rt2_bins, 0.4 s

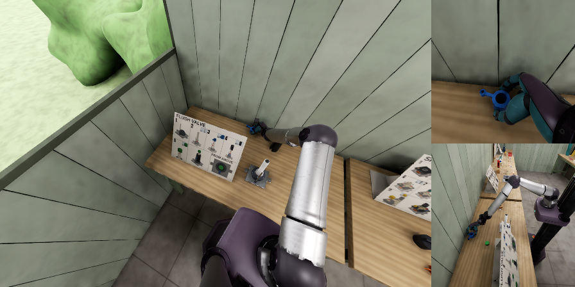R 677 352 33, 1 54 -84, 100 -2 0, 43, tips 15 18 124, 24 76 126, 6 76 125, -10 41 66, -22 39 60. Base. Camera 0 196 836, 44 32 -84, 59 -81 0

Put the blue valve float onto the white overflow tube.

0 128 128 128 128 128 128 187 128 129 128 128 123 128 128 127 128 128 128 128 128 128 128 128 128 128
